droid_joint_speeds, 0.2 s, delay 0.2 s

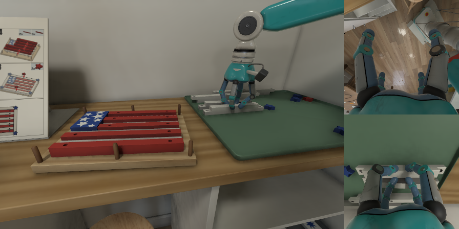R joints 42 92 -53 104 91 -75 7, 393 -497 32, 1 -1 -100, 95 30 1, 25, tips 0 -18 122, 19 0 123, 0 20 122, -20 0 122. L joints 73 69 -42 130 -73 106 -11, 332 248 203, 0 0 -100, 0 -100 0, 126, tips 0 73 123, 73 0 123, 0 -73 123, -73 0 123. Torso joints 436. Base. Head -38 24. Camera 150 -57 202, 72 -56 -41, -62 -79 0

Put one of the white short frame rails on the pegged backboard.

[0.12, 0.06, 0.10, 0.15, 0.11, -0.15, -0.18, 0.92, 0.000, 0.000, 0.000, 0.000, 0.000, 0.000, 0.000, 0.000, 0.000, 0.000, 0.000, 0.000, 0.00, 0.00, 0.00, -0.01, 0.00, 0.00, 0.00, 0.00, 0.000, 0.000, 0.000, 0.000, 0.000, 0.000, 0.000, 0.000, 0.000, 0.000, 0.000, 0.000, 0.000, 0.000, 0.000, 0.00, 0.00, 0.00]
